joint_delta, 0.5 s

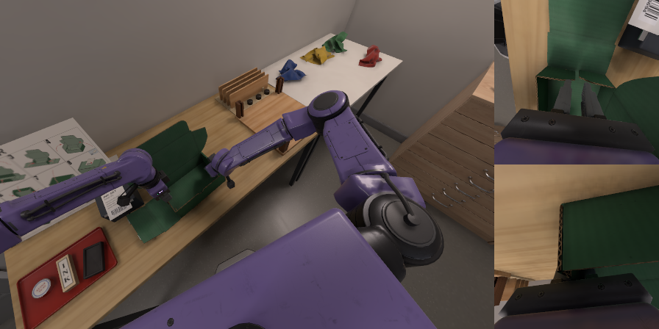R joints 88 31 58 103 -128 -55 97, 545 -81 28, 55 15 -82, -32 95 -4, 14. L joints 91 37 71 103 -69 -85 19, 471 123 83, 0 0 -100, 95 31 0, 22. Torso joints 771. Base. Camera 110 -31 693, 48 -24 -84, -45 -89 0

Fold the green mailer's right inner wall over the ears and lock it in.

R477485495469478509508497 L518569500571442551642478 B500500500
